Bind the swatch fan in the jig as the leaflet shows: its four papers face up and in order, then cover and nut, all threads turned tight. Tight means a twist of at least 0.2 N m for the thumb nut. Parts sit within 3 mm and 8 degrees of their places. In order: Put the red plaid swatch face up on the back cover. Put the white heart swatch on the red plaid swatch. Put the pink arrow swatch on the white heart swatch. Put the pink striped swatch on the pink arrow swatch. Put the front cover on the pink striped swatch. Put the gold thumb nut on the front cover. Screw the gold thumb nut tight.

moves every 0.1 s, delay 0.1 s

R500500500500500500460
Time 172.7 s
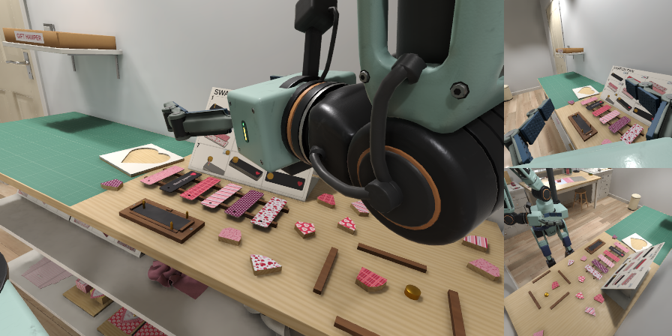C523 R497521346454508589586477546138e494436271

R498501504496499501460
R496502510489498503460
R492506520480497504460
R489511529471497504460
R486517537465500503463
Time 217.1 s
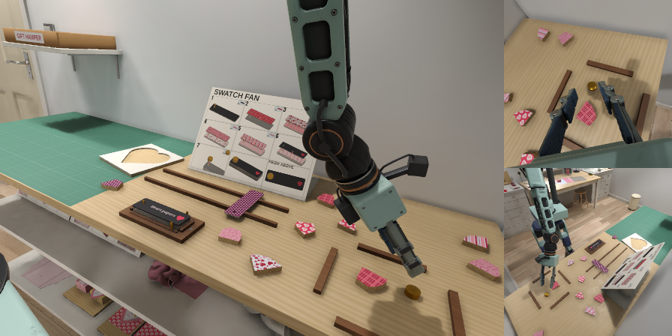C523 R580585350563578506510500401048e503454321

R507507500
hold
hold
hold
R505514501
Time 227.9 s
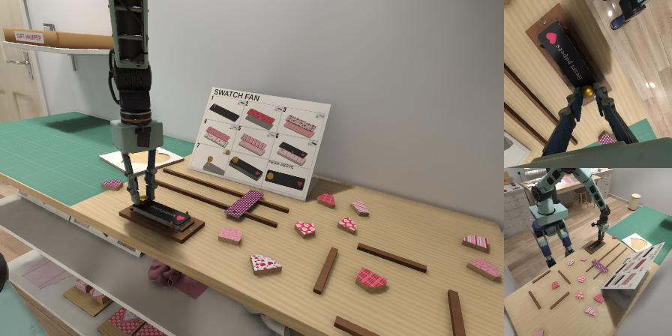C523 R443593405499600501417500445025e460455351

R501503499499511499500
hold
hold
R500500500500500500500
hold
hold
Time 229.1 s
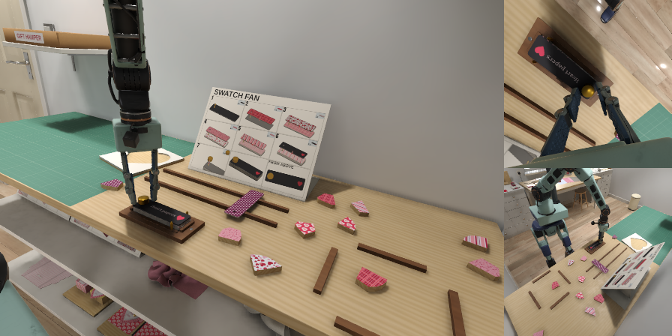C523 R443593405500600500412500453035e458455351

R500500500500468500500
R501500500500449500500
R501500501500442500500
R500500500500441500500
R500500500500441500500
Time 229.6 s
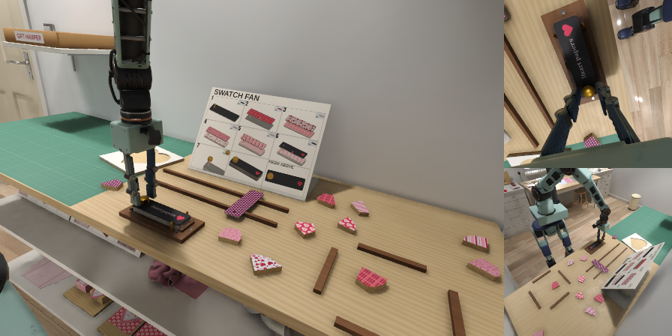C523 R443593405500600500469500405035e468458351

R500500500500441500500
R500501500500441500500
R500501500501442500500
R500500500501442500500
R500500499500441500500
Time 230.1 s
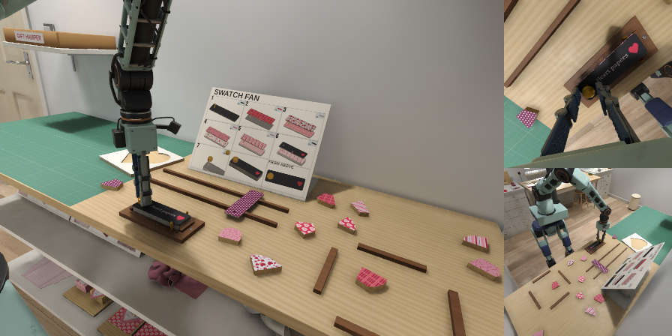C523 R443593405500600500573500431035e480464350

R500500500500442500500
R500500500500442500500
R500500500500441500500
R500500500500441500500
R500500500500442500500
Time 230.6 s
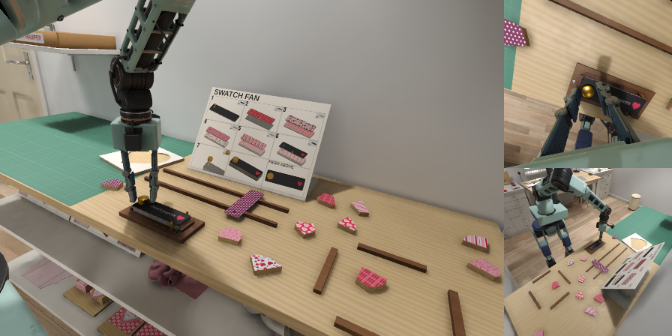C523 R443593405500600500593500536035e489472350

R500501499501442500500
R500501500501442500500
R500500500500442500500
R500500500500441500500
R500500500500441500500
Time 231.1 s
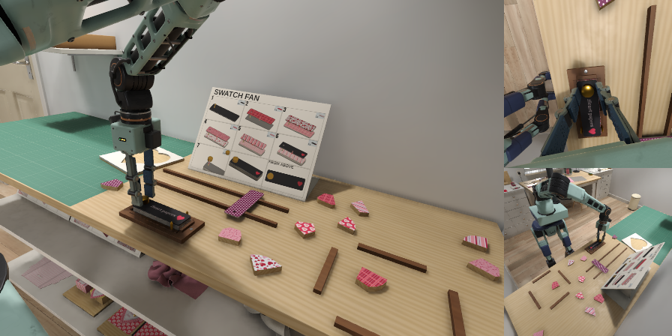C523 R443593405500600500509500600035e495479349

R500500500500442500500
R500500500500442500500
R500500500500442500500
R500500500501441499500e508513499
R500501500501441499500
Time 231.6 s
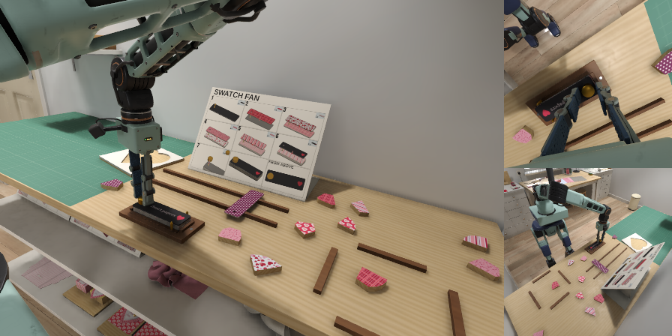C523 R443593405500600500415500552035e500485349

R500501499500441500500
R500500500500441500500
R500500500500451500486
R500500500500474499500
hold
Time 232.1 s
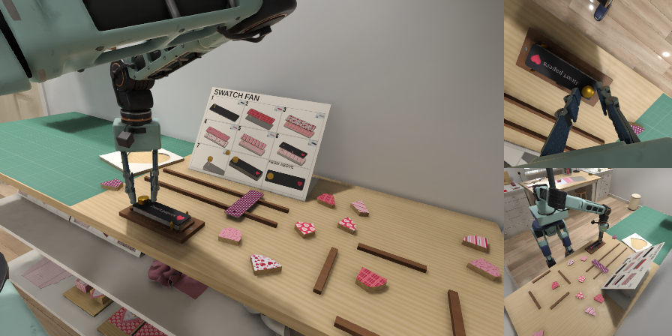C523 R443593405500600500410500456031e502489348

R500500500500499500500
hold
hold
R500500500500510500496e501503500
R500500500500533500500
